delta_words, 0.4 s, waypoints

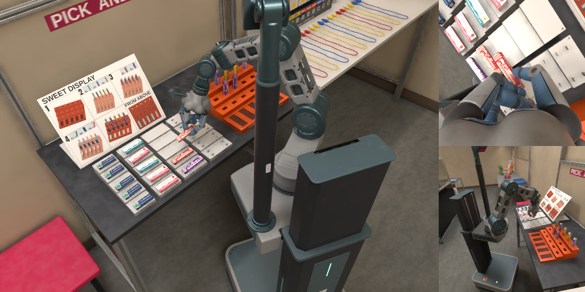R -170 923 1014, -34 92 -19, 56 36 75, 0, tips 0 23 127, 15 0 159, 0 -18 94, -20 0 162. Base. Camera 1875, -4 71 70, 100 6 0

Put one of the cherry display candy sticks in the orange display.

R right 68 up 12 away 49 tipaway 14 ccw 12 open 1t500505494i485500492m500495500r512500495 B500500500
